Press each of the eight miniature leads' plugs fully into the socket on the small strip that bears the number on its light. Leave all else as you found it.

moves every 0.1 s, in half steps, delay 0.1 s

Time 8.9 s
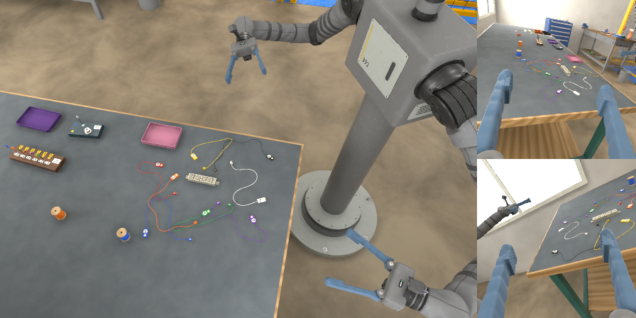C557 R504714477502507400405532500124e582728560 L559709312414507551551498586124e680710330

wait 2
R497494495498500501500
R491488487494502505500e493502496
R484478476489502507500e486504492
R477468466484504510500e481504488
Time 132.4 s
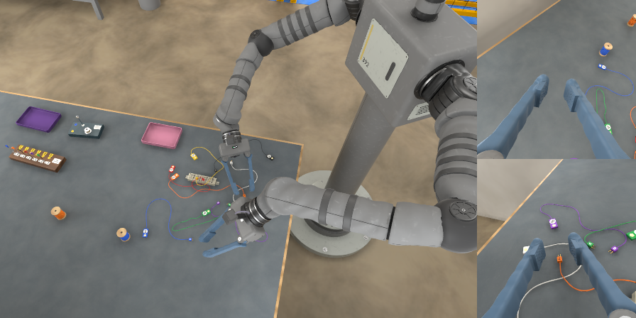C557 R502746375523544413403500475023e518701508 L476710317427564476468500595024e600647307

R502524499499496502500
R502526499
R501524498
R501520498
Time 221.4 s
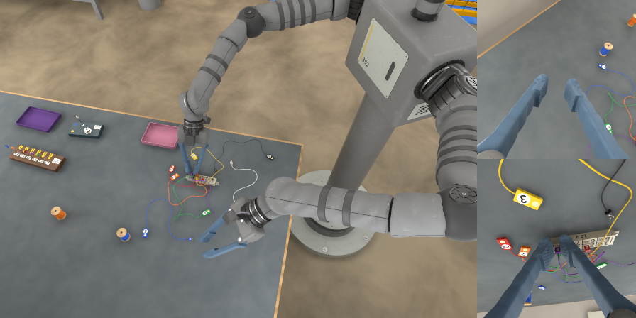C557 R456750397489589455597500477010e508668492 L476710317427564476468500595026e598639309

R496486480
R498494480
hold
hold
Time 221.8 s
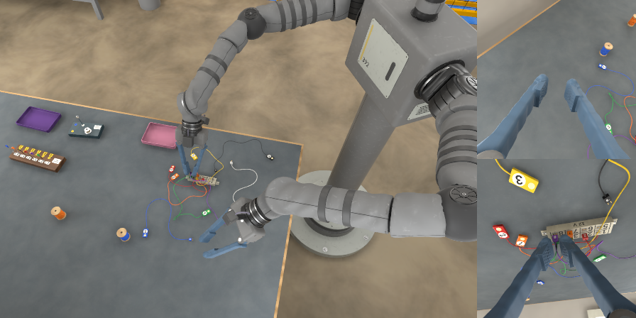C557 R455747393490589455597500477010e509668488 L476710317427564476468500595026e598639309

hold
hold
R498502499500500500497
R497502497
hold
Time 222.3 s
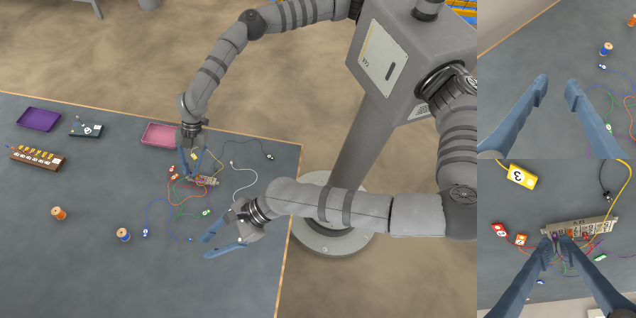C557 R455748393490589455597500477010e509668488 L476710317427564476468500595026e598639309

hold
R499502502
R499504502
R499508502
R500510500
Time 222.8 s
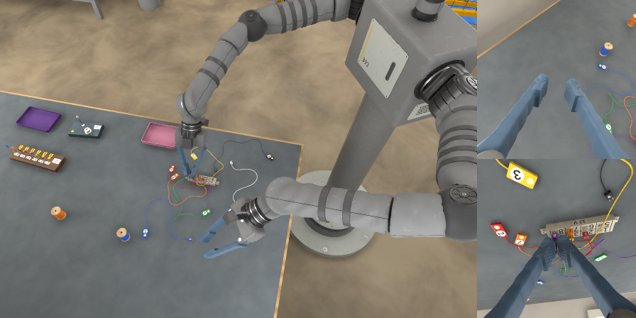C557 R455748393490589455597500477005e509668487 L476710317427564476468500595026e598639309

R500516500
R502520501
R502522501
R501524502
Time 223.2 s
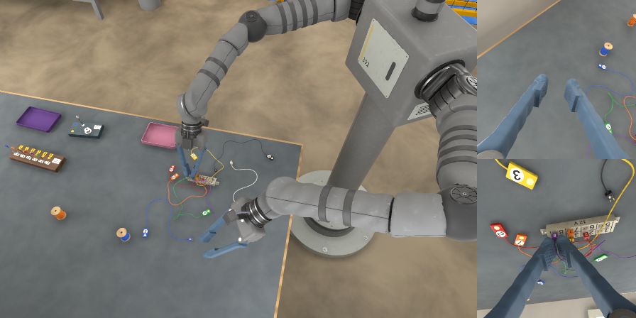C557 R455748393489589455597500477004e509669487 L476710317427564476468500595026e598639309

R501524502
hold
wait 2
R499512502
R499502502
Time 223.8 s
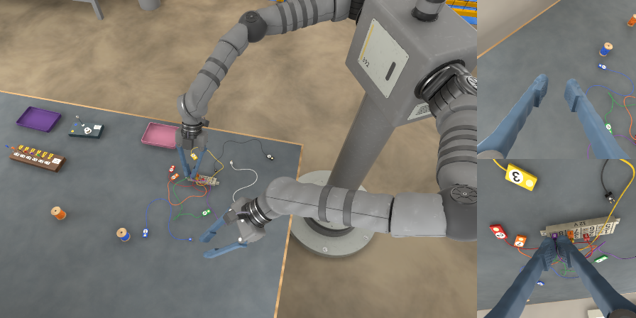C557 R455749393489589455597500477003e509669487 L476710317427564476468500595026e598639309

R499496502
R499490502
hold
hold
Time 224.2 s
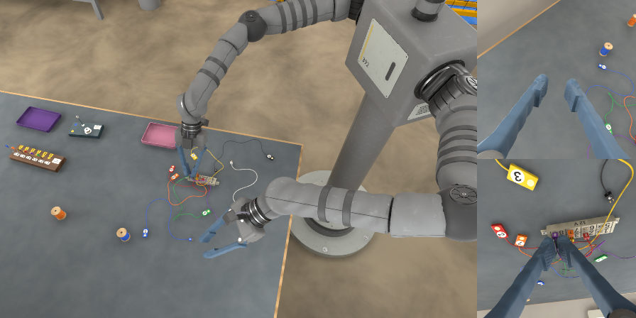C557 R455748393489589456597500477005e509668488 L476710317427564476468500595026e598639309

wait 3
R500502500
R500504500
R500508500
R500510500
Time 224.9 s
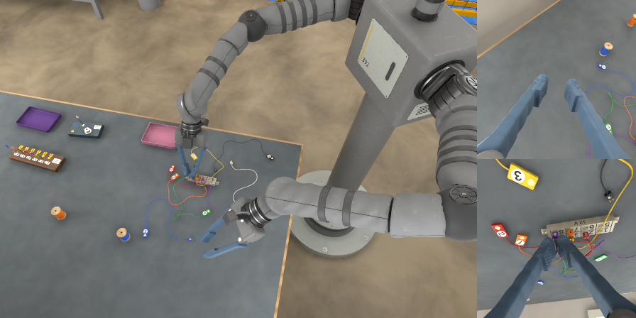C557 R455748393489589455597500477005e509669488 L476710317427564476468500595026e598639309

R502512501
R502514501
R502518501
R502520501
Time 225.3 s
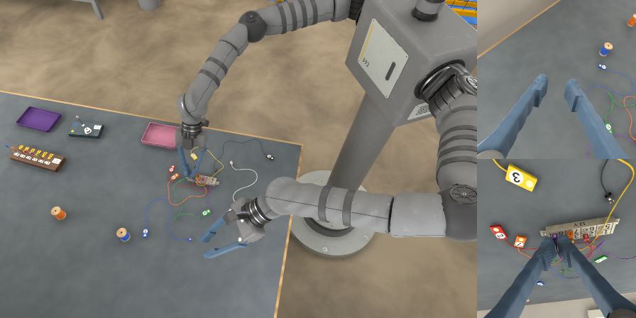C557 R455749393489589455597500477004e509669488 L476710317427564476468500595026e598639309

hold
R502520501
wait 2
R500510500500500500507
R500502500
R498494499
R498490499
R500488500
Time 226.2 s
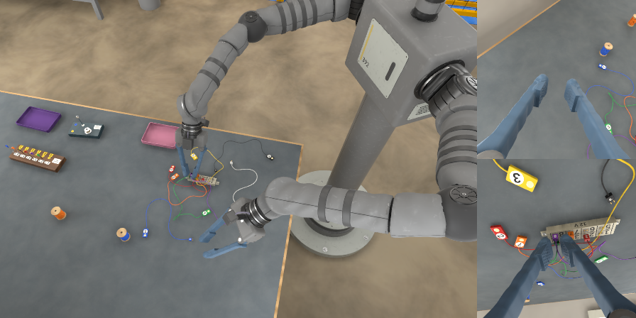C557 R455748393489589455597500477013e509669488 L476710317427564476468500595026e598639309

hold
hold
hold
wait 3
R504482514502500499523
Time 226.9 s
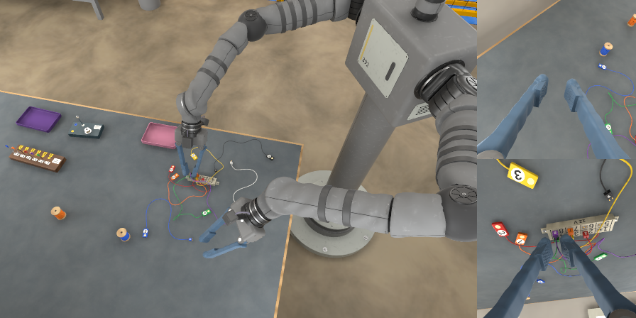C557 R455747393489589455597500477013e509668488 L476710317427564476468500595026e598639309

R508462528501502498500
R514444542496510493500
R523440549490522484500e488452580
R526452539483540474500
